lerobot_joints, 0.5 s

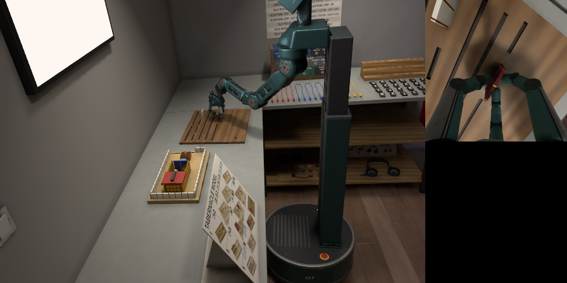R joints 42 40 67 21 -71 134, 529 -376 44, 0 -17 -99, -100 0 0, 23, tips 0 -21 153, 17 10 153, -17 10 152. Torso joints 635. Base. Camera 107 1624 992, 21 -85 -48, -98 -17 -11
{"j1.pos": 41.8, "j2.pos": 39.7, "j3.pos": 67.0, "j4.pos": 20.7, "j5.pos": -70.9, "j6.pos": 134.0, "grip.pos": 16, "thumb_x.pos": 0.0, "thumb_y.pos": -20.6, "thumb_z.pos": 153.0, "index_x.pos": 17.5, "index_y.pos": 10.1, "index_z.pos": 152.8, "middle_x.pos": -16.7, "middle_y.pos": 9.7, "middle_z.pos": 151.9, "t1.pos": 635.4, "forward.pos": 0.0, "left.pos": 0.0, "turn_left.pos": 0.0}

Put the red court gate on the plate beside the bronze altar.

{"j1.pos": 41.8, "j2.pos": 39.7, "j3.pos": 67.0, "j4.pos": 20.7, "j5.pos": -70.9, "j6.pos": 134.0, "grip.pos": 4, "thumb_x.pos": 0.0, "thumb_y.pos": -10.1, "thumb_z.pos": 152.1, "index_x.pos": 9.3, "index_y.pos": 5.3, "index_z.pos": 152.0, "middle_x.pos": -10.0, "middle_y.pos": 5.7, "middle_z.pos": 151.8, "t1.pos": 635.4, "forward.pos": 0.0, "left.pos": 0.0, "turn_left.pos": 0.0}
